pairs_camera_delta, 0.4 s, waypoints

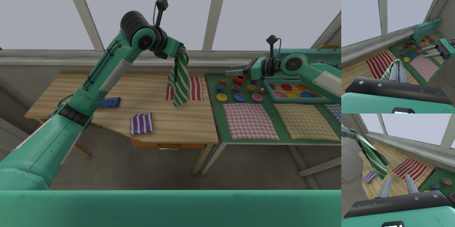R 264 -187 595, -70 -12 71, 63 -58 52, 41. L 39 -242 522, 60 -14 79, 70 57 -43, 2. Base. Head 0 52. Camera 1394, 0 -61 -79

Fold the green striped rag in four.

R: position x=+11 y=+31 z=+29 rotation rx=+5.7 ry=-7.7 rz=-1.4 | L: position x=-6 y=-4 z=-3 rotation rx=-3.7 ry=-1.3 rz=+4.5 grip=-1 | base forward=+0 left=+0 turn_left=+0.0
